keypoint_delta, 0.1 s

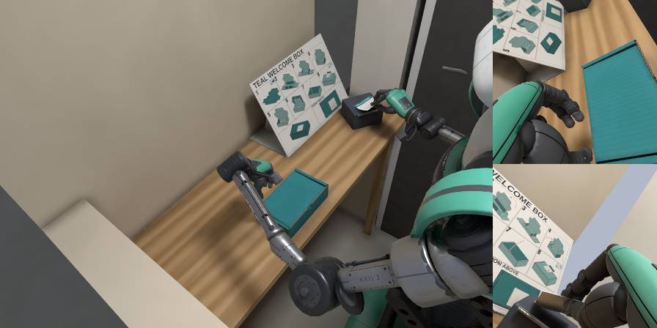R 362 783 1036, -43 54 72, -30 -84 45, 0, tips 14 39 124, 23 48 125, 6 52 125, -10 42 57, -22 41 52. L -47 784 678, 0 100 0, -43 0 -90, 33, tips 15 -23 124, 24 -70 125, 7 -71 125, -10 -40 66, -21 -40 60. Base. Camera 910, -9 70 71, 99 13 0

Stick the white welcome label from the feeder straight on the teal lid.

R499474500502504499499496503t502513495i500497498m500496498r500500500l501500500 L500500500498501497502501505t500500500i500499500m500500500l500500500
